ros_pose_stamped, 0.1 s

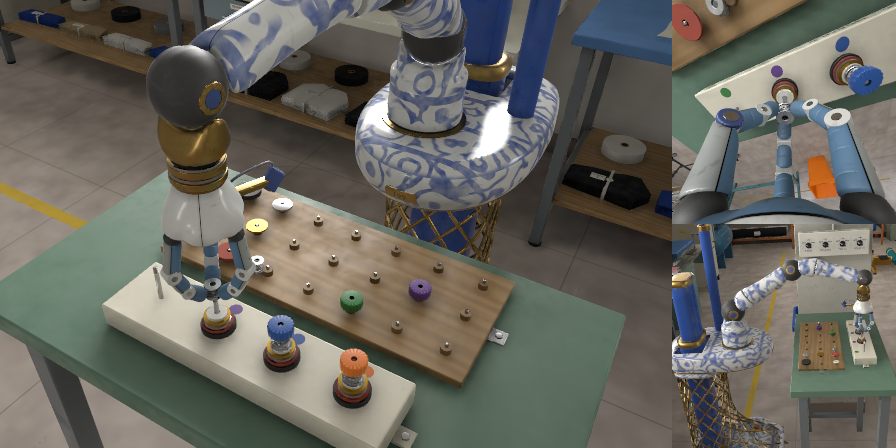R 669 -9 988, 0 -1 -100, 79 61 -1, 16, tips 0 -15 147, 14 9 146, -14 8 147. Base. Camera 1065 374 1498, -69 -38 -62, -50 87 2
pose: {position: {x: 0.6687, y: -0.0090, z: 0.9882}, orientation: {x: 0.441, y: 0.898, z: -0.005, w: 0.003}}
gripper: {position: 0.0159}
thumb: {thumb_x: 0.0000, thumb_y: -0.0151, thumb_z: 0.1467}
index: {index_x: 0.0143, index_y: 0.0086, index_z: 0.1465}
middle: {middle_x: -0.0138, middle_y: 0.0083, middle_z: 0.1468}
base: {forward: 0.0000, left: 0.0000, turn_left: 0.000}

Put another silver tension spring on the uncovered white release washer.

pose: {position: {x: 0.6688, y: -0.0090, z: 0.9839}, orientation: {x: 0.441, y: 0.898, z: -0.005, w: 0.003}}
gripper: {position: 0.0012}
thumb: {thumb_x: 0.0000, thumb_y: -0.0104, thumb_z: 0.1447}
index: {index_x: 0.0078, index_y: 0.0048, index_z: 0.1434}
middle: {middle_x: -0.0078, middle_y: 0.0058, middle_z: 0.1444}
base: {forward: -0.0001, left: 0.0000, turn_left: 0.000}
